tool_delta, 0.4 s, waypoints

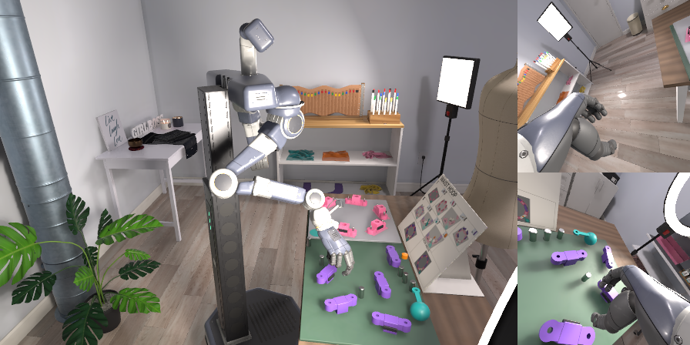R 233 738 955, 0 100 0, 57 0 -82, 49, tips 15 15 124, 24 79 125, 7 78 125, -10 40 66, -21 39 59. L 49 637 1883, 0 100 0, -91 0 -42, 49, tips 15 -15 124, 21 -79 125, 4 -79 125, -12 -79 122, -28 -81 109. Base. Camera 849, -2 38 93, 100 4 0

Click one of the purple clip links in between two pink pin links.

R447564515499500538501t500500500m500500501r500500500l500500500 L501500500500500500501t500501500i500500500m500500500r500500500l500500500 B500500500
